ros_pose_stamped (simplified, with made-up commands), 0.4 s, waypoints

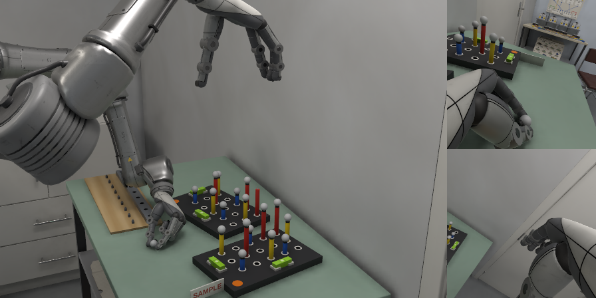R 539 -426 564, 0 0 -100, 100 0 0, 104, tips 9 -10 133, 25 112 135, 7 113 135, -11 113 131. L 523 33 15, -61 -42 -67, -57 82 -1, 4, tips 16 -36 134, 17 -64 136, 7 -49 68, -11 -47 60. Base. Camera 148 -1282 792, 37 86 -36, 92 -40 0
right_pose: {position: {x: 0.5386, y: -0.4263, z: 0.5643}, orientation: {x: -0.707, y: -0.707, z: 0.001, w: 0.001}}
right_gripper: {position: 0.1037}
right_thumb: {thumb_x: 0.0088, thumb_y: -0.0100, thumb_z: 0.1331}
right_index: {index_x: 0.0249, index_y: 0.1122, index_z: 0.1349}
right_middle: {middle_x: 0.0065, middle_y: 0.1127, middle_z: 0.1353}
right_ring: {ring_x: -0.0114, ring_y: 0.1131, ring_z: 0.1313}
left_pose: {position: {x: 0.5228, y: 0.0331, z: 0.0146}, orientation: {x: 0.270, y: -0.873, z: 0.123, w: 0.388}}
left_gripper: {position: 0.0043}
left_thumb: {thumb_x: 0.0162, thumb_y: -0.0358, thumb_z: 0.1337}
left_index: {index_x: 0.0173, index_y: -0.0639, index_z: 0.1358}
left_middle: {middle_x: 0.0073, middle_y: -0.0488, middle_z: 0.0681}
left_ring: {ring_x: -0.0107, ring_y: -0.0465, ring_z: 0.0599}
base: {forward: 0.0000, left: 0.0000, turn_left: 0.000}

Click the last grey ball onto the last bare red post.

right_pose: {position: {x: 0.5381, y: -0.4273, z: 0.5641}, orientation: {x: -0.707, y: -0.707, z: 0.001, w: 0.001}}
left_pose: {position: {x: 0.5208, y: 0.0323, z: 0.0140}, orientation: {x: 0.267, y: -0.871, z: 0.123, w: 0.394}}
left_gripper: {position: 0.0000}
left_thumb: {thumb_x: 0.0171, thumb_y: -0.0411, thumb_z: 0.1327}
left_index: {index_x: 0.0173, index_y: -0.0578, index_z: 0.1338}
left_middle: {middle_x: 0.0072, middle_y: -0.0482, middle_z: 0.0684}
left_ring: {ring_x: -0.0107, ring_y: -0.0461, ring_z: 0.0609}
base: {forward: 0.0001, left: -0.0002, turn_left: 0.000}
